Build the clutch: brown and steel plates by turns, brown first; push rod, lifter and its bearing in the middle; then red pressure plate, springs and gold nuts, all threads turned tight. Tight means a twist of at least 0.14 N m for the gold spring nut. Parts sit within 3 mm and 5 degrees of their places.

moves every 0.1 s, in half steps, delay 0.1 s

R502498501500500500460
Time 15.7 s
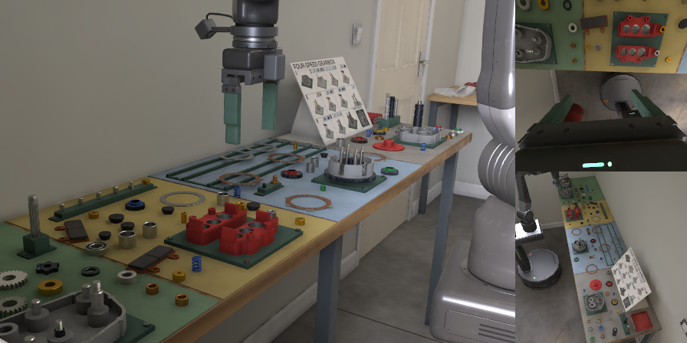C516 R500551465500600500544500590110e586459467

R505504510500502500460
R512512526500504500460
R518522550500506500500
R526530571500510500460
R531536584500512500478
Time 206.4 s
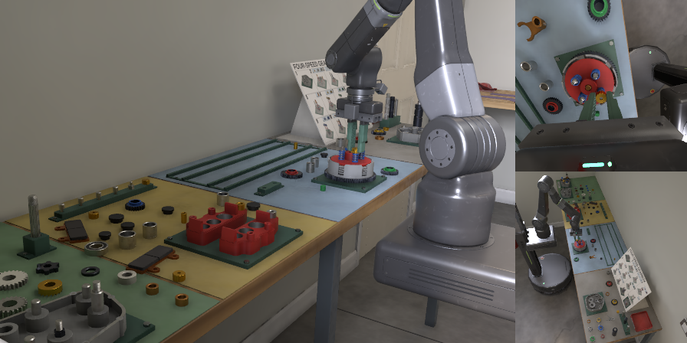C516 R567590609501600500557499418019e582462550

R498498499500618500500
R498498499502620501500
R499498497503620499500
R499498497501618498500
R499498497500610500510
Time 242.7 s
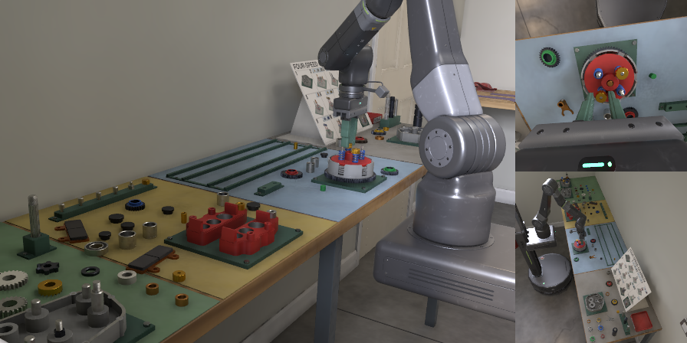C516 R564590623500600501463500407026e579466558

R501498498500382500500
R501500498500382500500
R501500498500382500500
R499498497500382500500
R499498497500382500500
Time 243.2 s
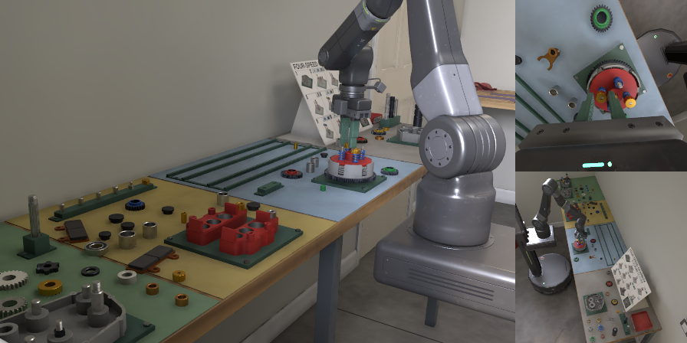C516 R564590623500600500567500426026e579466558

R501498498500382500500
R501500498500382500500
R501498498500382500500
R499498497501382498500
R499498497503382499500
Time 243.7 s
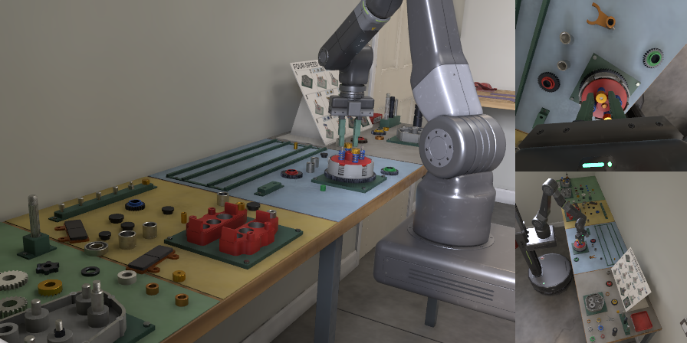C516 R564590623500600500596500528026e579466558

R499500497500382500500
R501500498500382500500
R501498498500382500500
R501498498500382500500
R501498498500382500500
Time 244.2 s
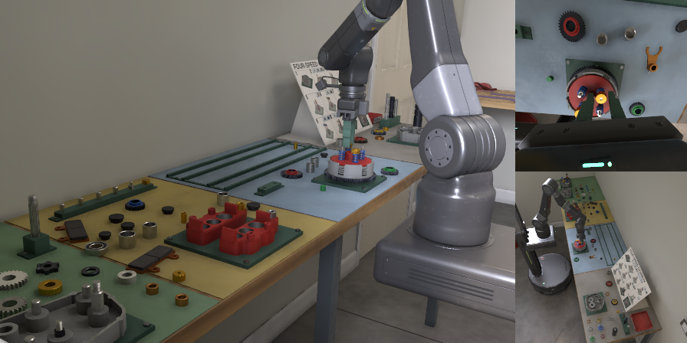C516 R564590623500600500506500600026e579466558

R501500498500382500500
R499498497502382501500
R499498497502382501500
R501498498500382500500
R501500498501382498500
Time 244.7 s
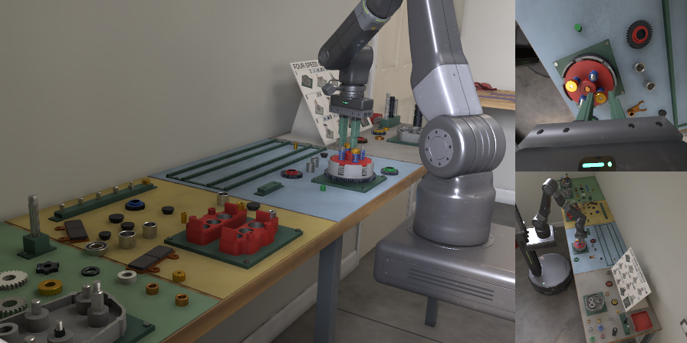C516 R564590623500600500419500558026e579466558

R499500497500382500500
R499498497500390500474
R501498498502430501500
hold
R501498498500496500500
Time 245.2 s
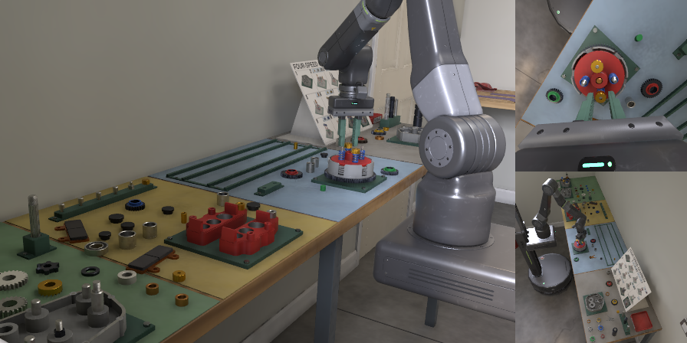C516 R564590623500600500403500476026e579466558

hold
hold
R499498497500510500500
R499498497500550500500
R499498497500594500500
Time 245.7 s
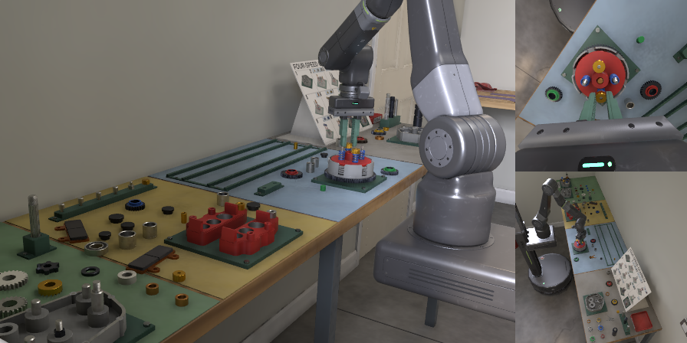C516 R564590623500600500401500483019e579466558

R499498497500614500500
R499498497500618500500
R499498497500618500500
R499498497500618500500
R499498497500618500500
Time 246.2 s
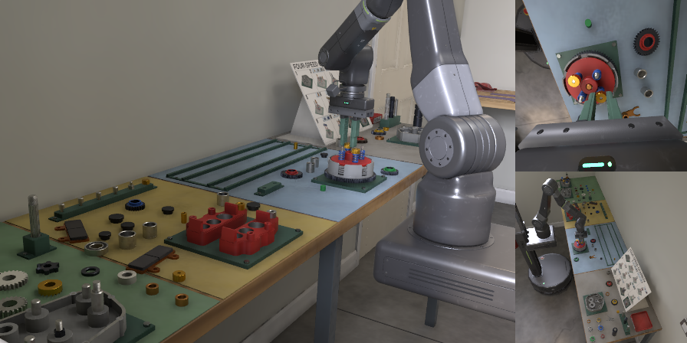C516 R564590623500600500438500578019e579466558

R499498497500618500500
R499498497499618502500
R499498497499618502500
R498498499500618500500
R498498499500618500500
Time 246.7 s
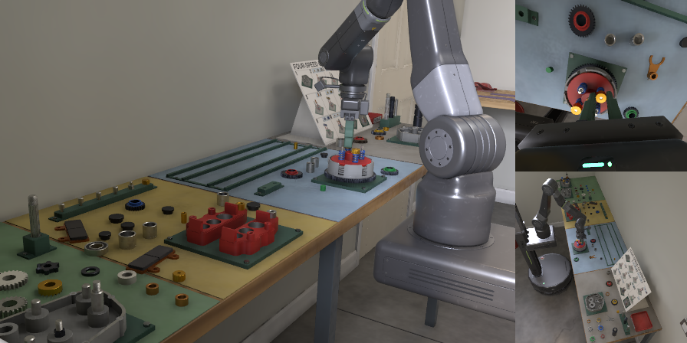C516 R564590623500600500553500585019e579466558

R498498499500620500500
R498498499500620500500
R498498499502618501500
R498498499502618501500
R498498499500618500500
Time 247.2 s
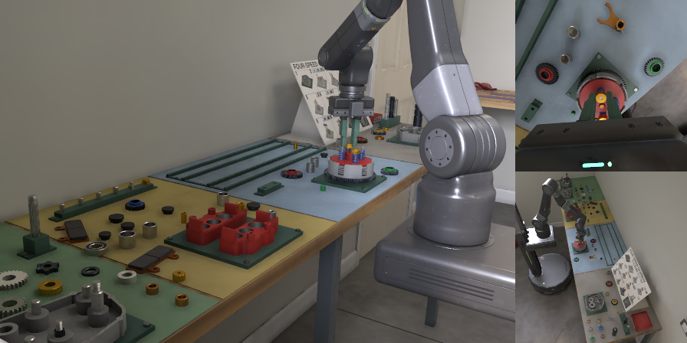C516 R564590623500600500599500489019e579466558

R498498499500618500500
R498498499500618500500
R498498499500618500500
R498498499500618500500
R498498499500618500500
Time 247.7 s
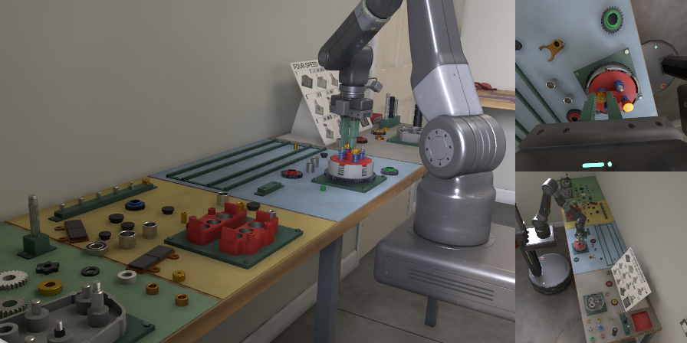C516 R564590623500600500534500406019e579466559

R499498497500618500500
R499498497500620500500
R499498497500620500500
R499498497500610500510
R499498497500568500507
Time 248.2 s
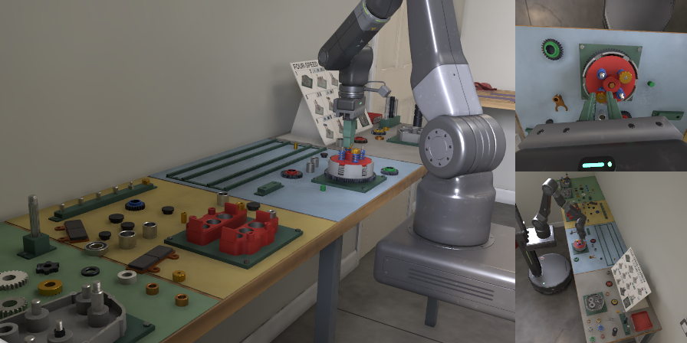C516 R564590623500600500439500421019e579466559

R499498497500524500500
hold
hold
hold
hold
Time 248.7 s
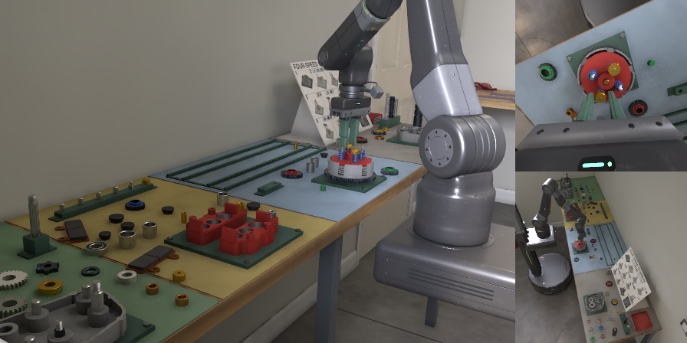C516 R564590623500600500424500435026e579466559

hold
R501500498502452501500
R501500498502402501500
R501498498500386500500
R499498497500384500500
R499498497500384500500
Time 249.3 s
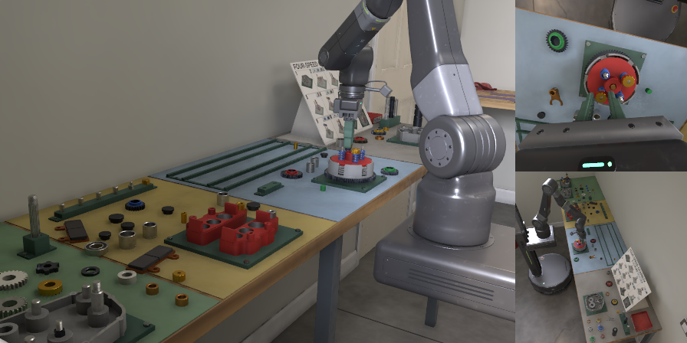C516 R564590623500600500494500400026e579466559

R501498498501384498500
R501500498501384498500
R499500497500384500500
R499498497500384500500
R501498498500384500500
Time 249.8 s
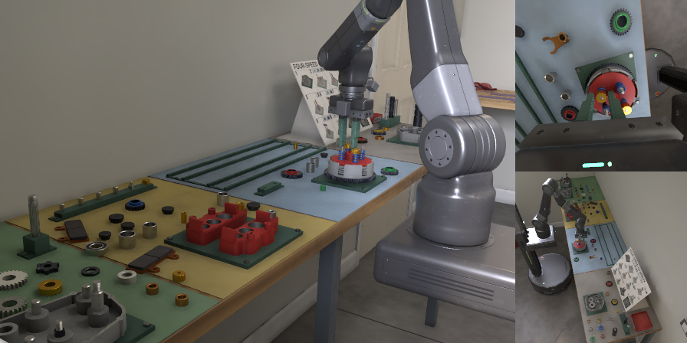C516 R564590623500600500586500449026e579466558

R501498498500384500500
R501500498500384500500
R499498497500384500500
R499498497500384500500
R501498498500384500500
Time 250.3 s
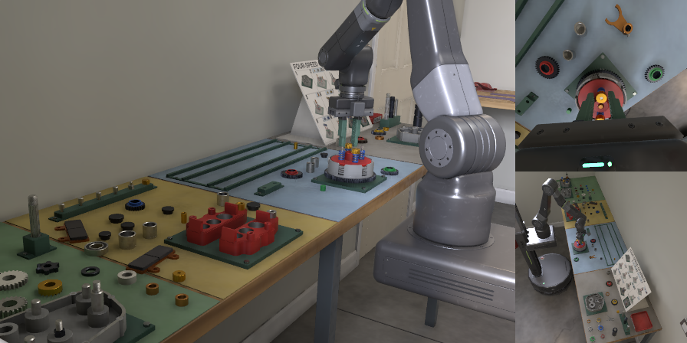C516 R564590623500600500585500553026e579466558

R501500498500384500500
R501500498500384500500
R499498497500384500500
R499498497502384501500
R501498498502384501500
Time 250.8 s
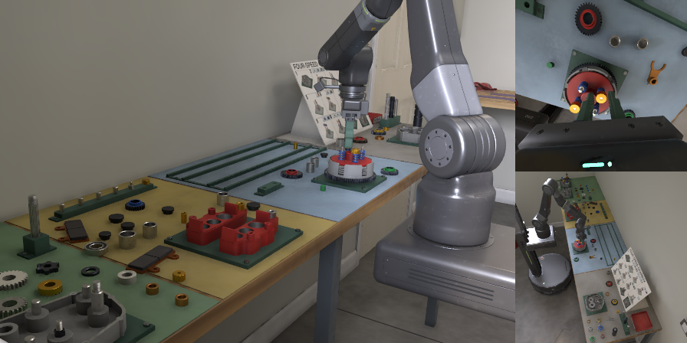C516 R564590623499600500491500600026e579466559

R501498498501384498500
R501498498501384498500
R499500497500384500500
R501500498500384500500
R501498498500384500500
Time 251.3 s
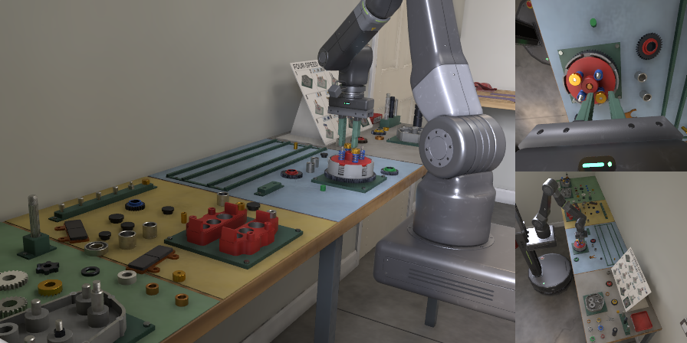C516 R564591623500600500407500537026e578466559

R499498497500392500474
R499498497502432501500
hold
R501498498500496500500
hold
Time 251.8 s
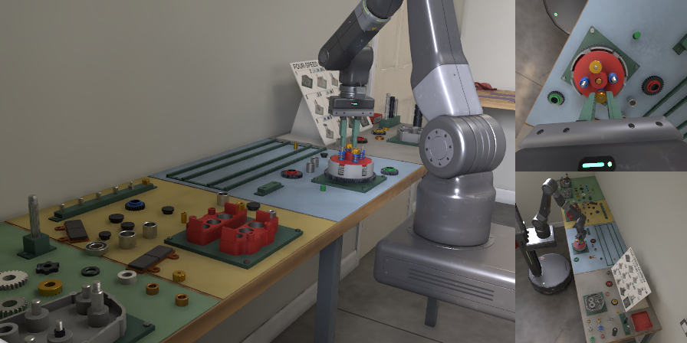C516 R564590623500600500401500485019e579466558

hold
R499498497500510500500
R499498497500550500500
R499498497500592500500
R499498497500612500500
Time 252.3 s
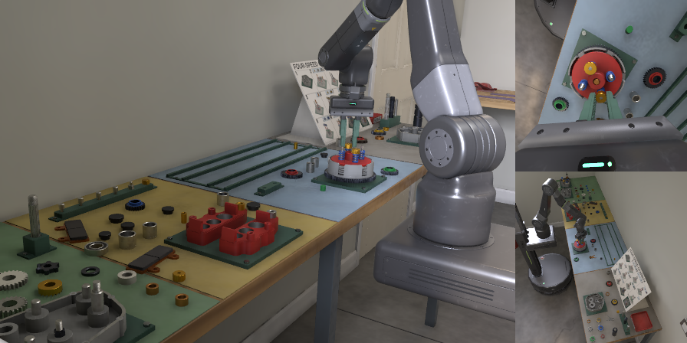C516 R564590623500600500402500522019e579466558

R499498497500616500500
R499498497500616500500
R499498497500616500500
R499498497500616500500
R499500497500616500500
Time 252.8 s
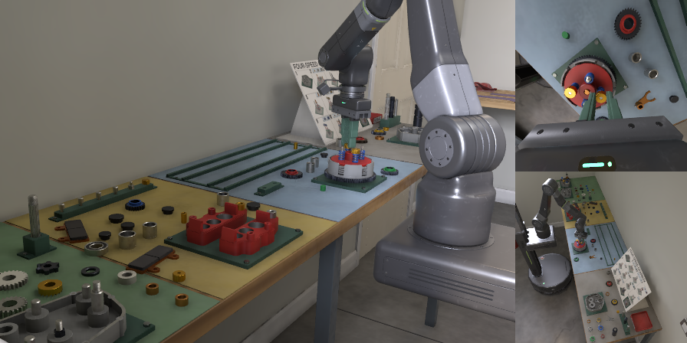C516 R564590623500600500475500597019e579466558

R499498497500616500500
R499498497500616500500
R499498497500616500500
R499498497500616500500
R499498497500616500500
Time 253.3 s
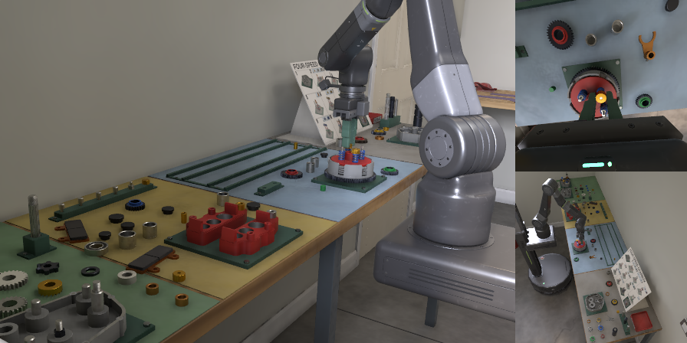C516 R564591623500600500581500558019e579466559

R499500497500616500500
R499500497502616501500
R498500499502618501500
R499500497500618500500
R499498497499616502500
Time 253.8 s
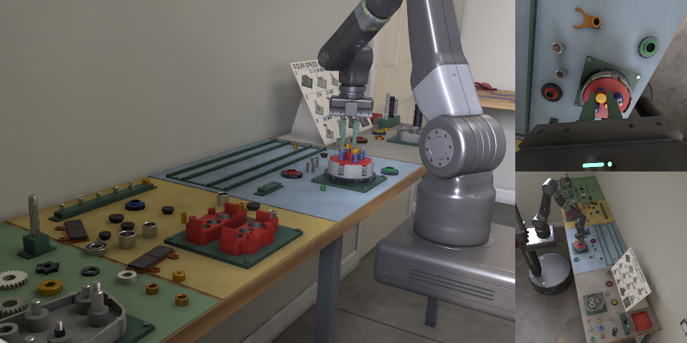C516 R564591623500600500593500464019e578466559

R499498497500616500500
R498498499500616500500
R498500499500616500500
R498500499502616501500
R499500497502618501500
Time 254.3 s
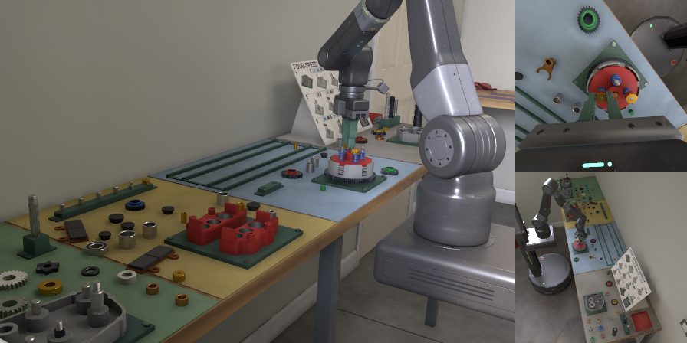C516 R564591623500600500500500400019e578466559

R499498497500618500500
R501498498500616500500
R499498497500608500510
R499498497500568500507
R499498497500526500500
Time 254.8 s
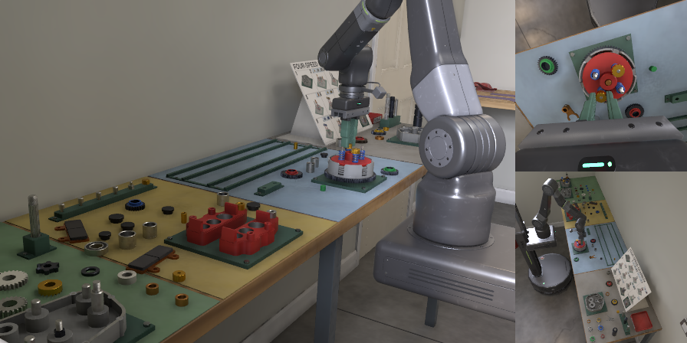C516 R564591623500600500426500433019e578466559

hold
hold
hold
R501500498
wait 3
R500480493500498500500
R495462482500494500505
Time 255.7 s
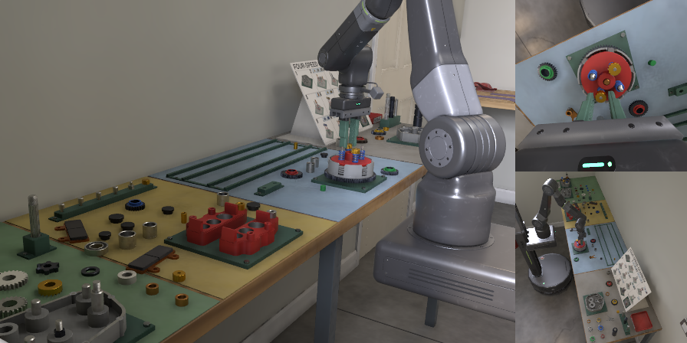C516 R564589622500600500424500435026e579466558

R481462452502482501500
R465476421500470500500
R457486404500462500500
R455490400500460500500
R453494399500460500500
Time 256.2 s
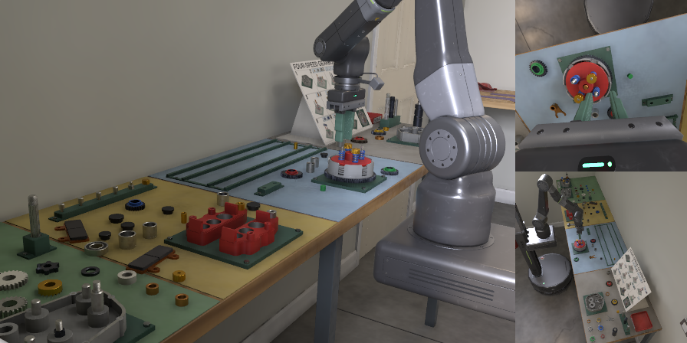C516 R556583605500600500442500418031e581460541

R451496402500460500500
R447496404499460502500
R445498405497460501500
R442500406497460501500
R441500407499460502500
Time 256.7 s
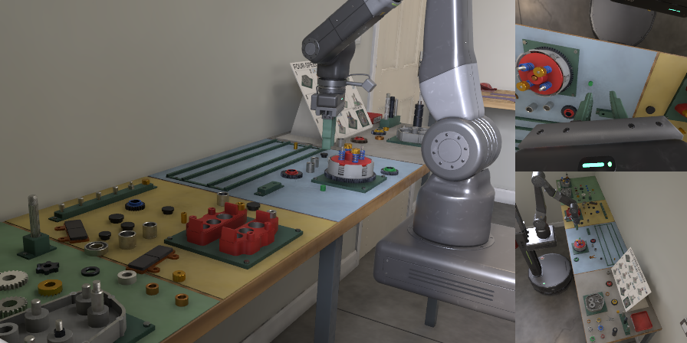C516 R543582579500600500477500403031e583457528

R441500407499460502500
R442500406500462500500
R439498406500462500500
R439498406499460502500
R441500407497460501500
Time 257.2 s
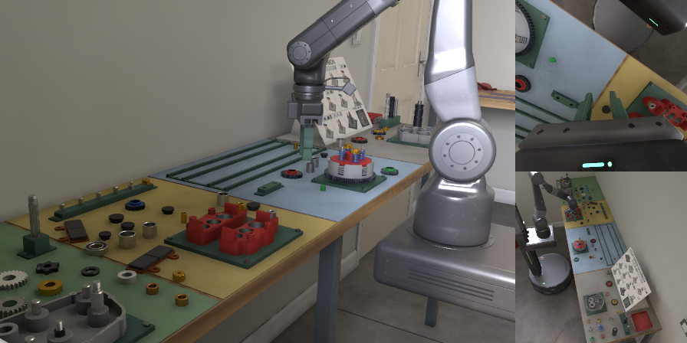C516 R525582550500600501518501402031e582457520

R440500409497460501500
R438500408497460501500
R439500406499460502500
R441500407499460502500
R441500407497460501500
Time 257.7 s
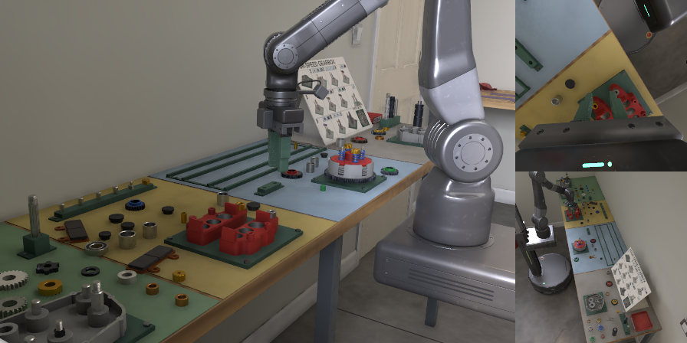C516 R511582527500600501550501413031e574459514

R438500408498460499500
R438500408500460500500
R441500407499460502500
R441500407497460501500
R441500407497460501500
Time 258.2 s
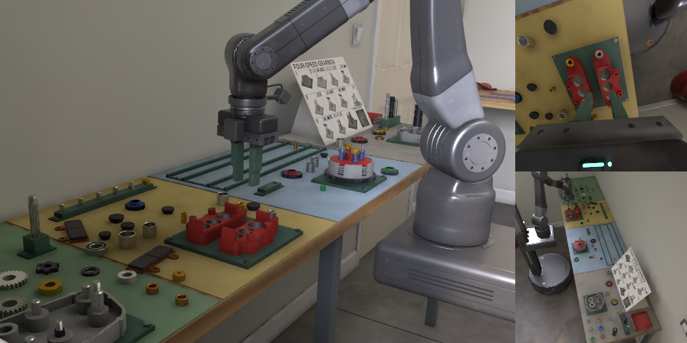C516 R495582502500600501578500438031e562463504

R441500407499460502500
R442498408499462502500
R443502411500462500500
R445514415498462499500
R451530421497466501500
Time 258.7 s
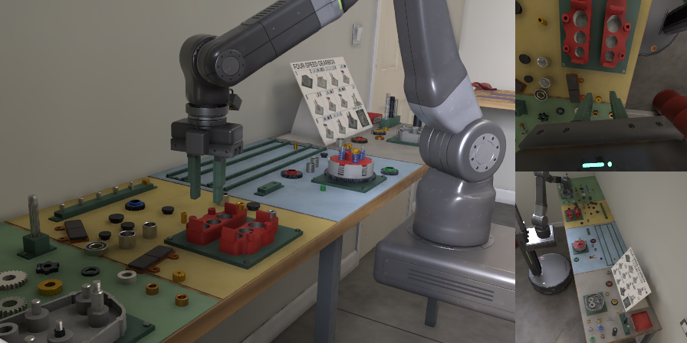C516 R479583476500600501596500471031e550471492

R466560445499476502500
R482584472499488502500
R494576491
R500552500499498502500
R503526502
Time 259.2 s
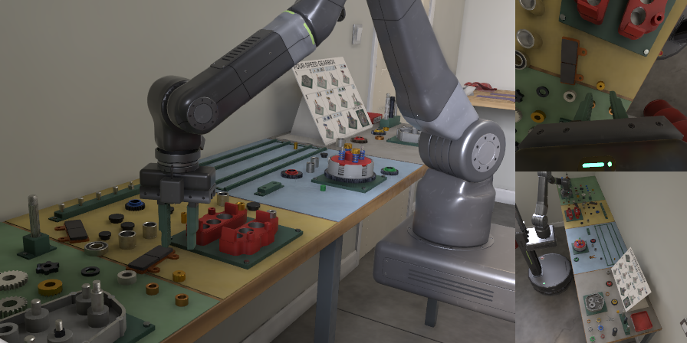C516 R472600466500600500599500486031e539481483

R503508502500500500500
hold
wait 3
R502496504
hold
R502498504
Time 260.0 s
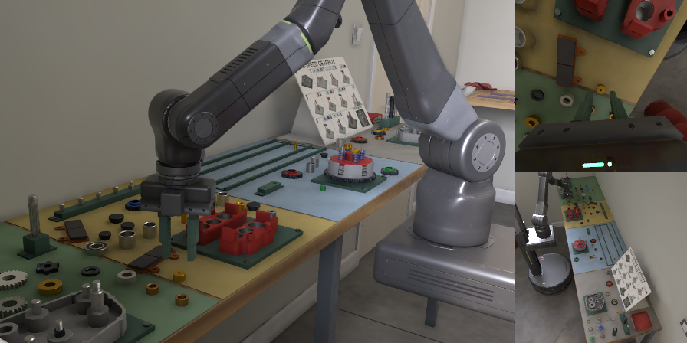C516 R472602466500600500599500487031e538481483

hold
hold
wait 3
R503510499
R503520499
R500530500
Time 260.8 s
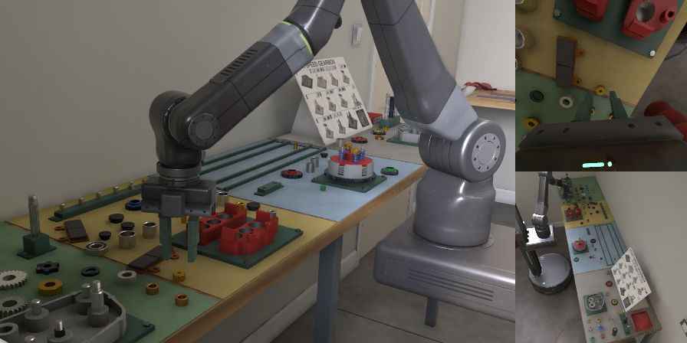C516 R472605466500600500599500487031e537482483

R500532500
R500528500
R502522501
hold
R502502501
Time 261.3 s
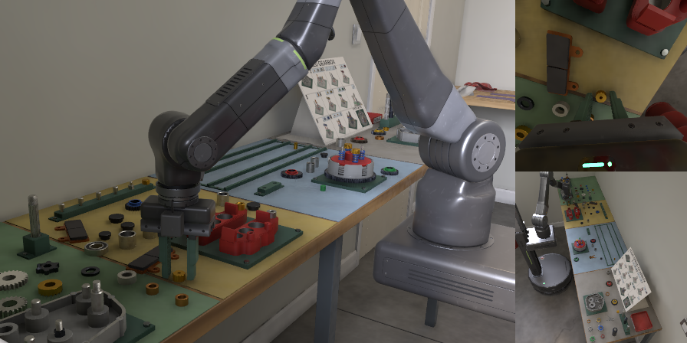C516 R472612466500600500599500487031e534486481

R502498501498500499469
hold
R502498501
hold
hold
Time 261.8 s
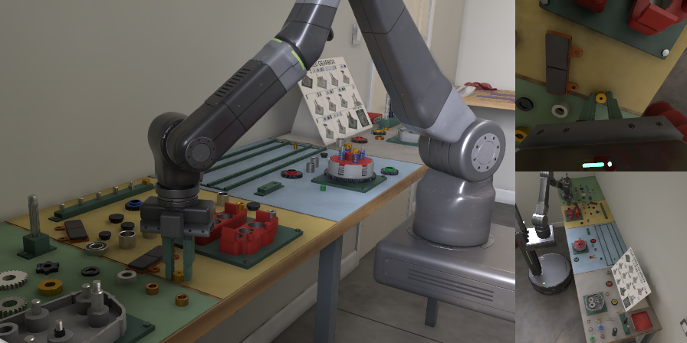C516 R472612466501600500599499487019e534486481

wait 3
R502478501
R502456501
R502428501
R503408502
R510398511500494500500
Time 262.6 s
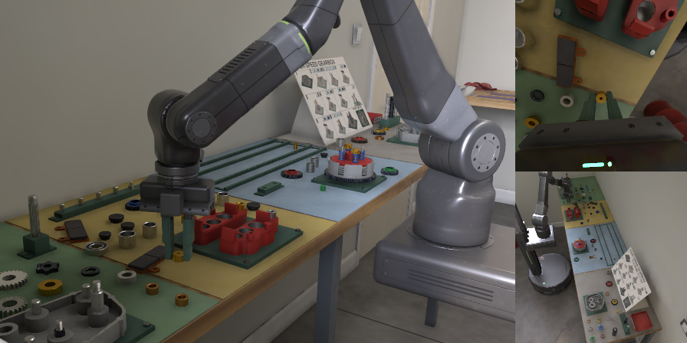C516 R472595466500600500599500487019e541479485

R517408525500482500500
R535442553500462500500
R552478578500446500500
R559494590500438500500
R560498591502436501500
